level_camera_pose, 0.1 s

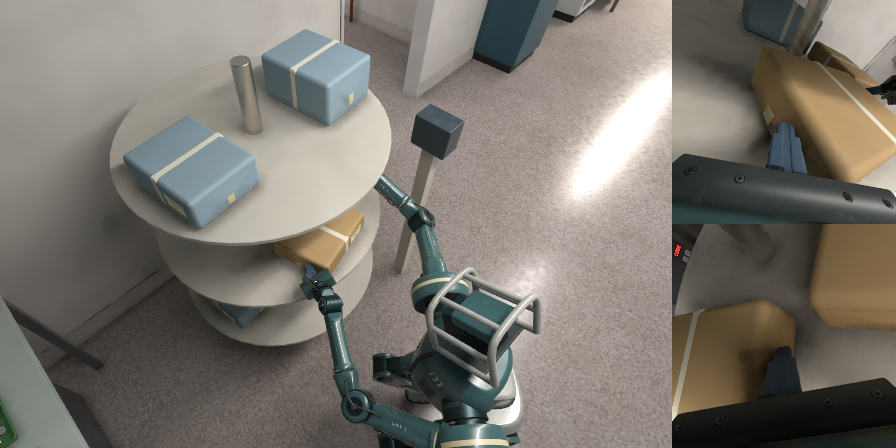R -25 1206 1028, -67 73 -16, 20 38 91, 0. L -96 1209 704, -39 35 85, 85 -23 48, 0. Camera 1266, 0 80 60, 100 0 0
R494802507433573484520538591000 L476802426461535585585477548000

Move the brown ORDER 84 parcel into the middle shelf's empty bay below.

R493802505433572481517540590000 L479802429464533587586476545001
